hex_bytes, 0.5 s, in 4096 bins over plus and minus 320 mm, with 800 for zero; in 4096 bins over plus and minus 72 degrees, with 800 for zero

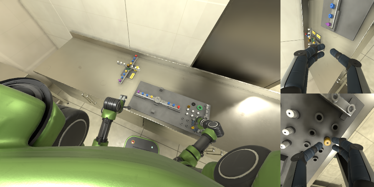R 449 887 162, 1 100 -7, 21 -7 -98, 23, tips 0 -21 145, 12 19 147, -12 20 147. L -125 729 340, 19 64 74, -16 77 -62, 13, tips 0 16 145, 12 -14 146, -12 -14 146. Base. Camera 941, 0 88 48, 100 0 0

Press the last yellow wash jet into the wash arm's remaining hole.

8038008437FE807802FFF80083E7F58007C57F58007C47F4800800800800800800E4C800800800800800800800800800800800800
